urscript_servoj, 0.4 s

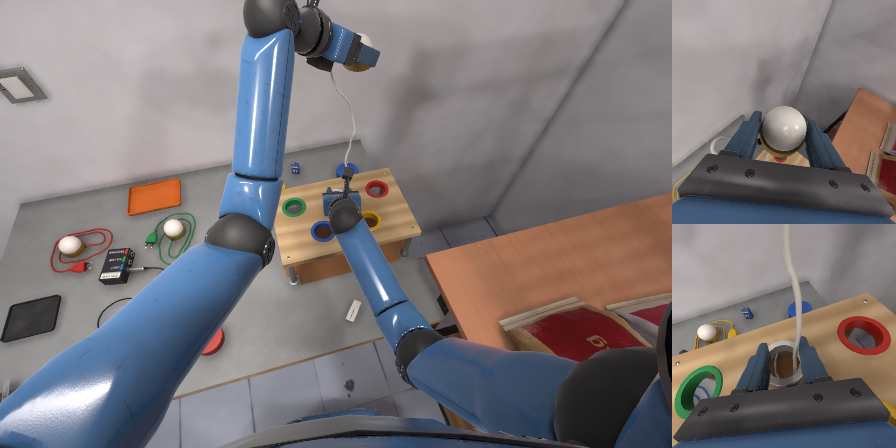R joints -16 16 78 -24 -41 -151, 710 -102 1014, 84 -4 -54, -5 -100 0, 40. L joints -22 56 84 24 -85 162, 717 -137 1408, 54 -65 -53, -77 -64 0, 61. Torso joints 818. Base. Head -8 55. Camera 103 -10 1733, 57 -8 -82, -14 -99 0
servoj([-0.2731, 0.2877, 1.3666, -0.4215, -0.7175, -2.6380]) # right
rq_move(147) # right
servoj([-0.3821, 0.9759, 1.4617, 0.4187, -1.4896, 2.8293]) # left
rq_move(89) # left
set_torso([0.818])
set_base([0.000, 0.000, 0.0000])
set_head([-0.1386, 0.9590])

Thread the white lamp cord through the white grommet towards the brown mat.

servoj([-0.3085, 0.0659, 1.7234, -0.4272, -0.8305, -2.6449]) # right
servoj([-0.3889, 0.9447, 1.5069, 0.4236, -1.4853, 2.8297]) # left
rq_move(116) # left
set_base([0.000, 0.000, 0.0002])
set_head([-0.1387, 0.9579])
